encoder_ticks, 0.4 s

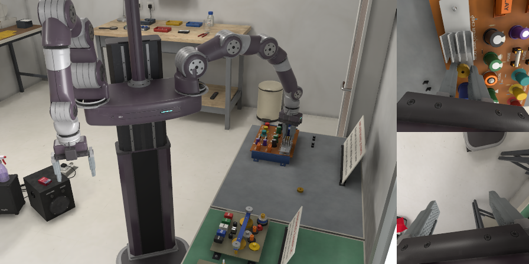R joints 16 16 30 123 0 11 -16, 320 -259 245, 0 0 -100, 0 100 0, 94. L joints 97 70 18 63 0 29 31, 7 660 72, 0 0 -100, -79 -61 0, 24. Torso joints 916. Base. Camera 1402 -136 938, -85 22 -47, 26 97 -1
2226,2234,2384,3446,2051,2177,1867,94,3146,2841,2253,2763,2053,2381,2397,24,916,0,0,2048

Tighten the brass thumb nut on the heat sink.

2227,2235,2384,3445,2052,2177,1865,94,3146,2839,2257,2759,2052,2386,1844,0,916,0,0,2048
